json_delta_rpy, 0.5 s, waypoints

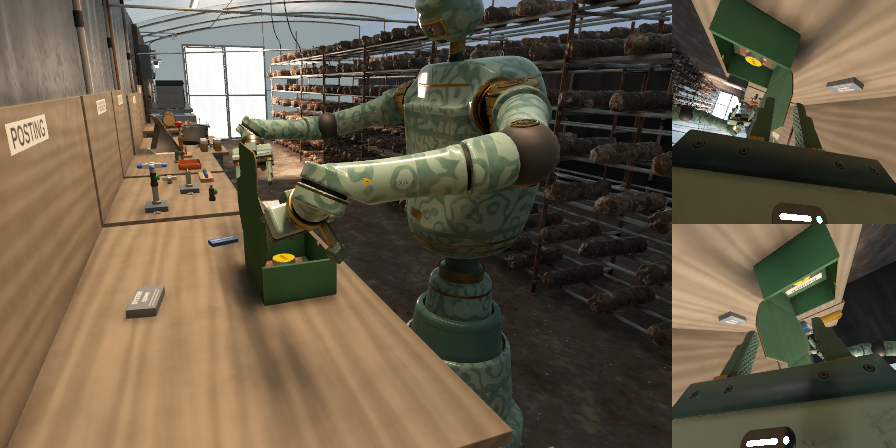R 556 -182 196, 5 79 -61, -97 18 14, 71. L 551 279 194, 17 -79 -58, 95 29 -12, 26. Base. Camera 664 1041 457, -26 -92 -30, -96 27 0

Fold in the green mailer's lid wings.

{"right": {"position": {"x": 51.1, "y": 4.9, "z": 8.2}, "rotation": {"roll": 8.2, "pitch": -8.8, "yaw": 13.4}}, "left": {"position": {"x": 22.0, "y": -4.3, "z": 8.4}, "rotation": {"roll": -6.5, "pitch": -8.4, "yaw": -11.1}}, "base": {"forward": 0.1, "left": -0.2, "turn_left": 0.0}}
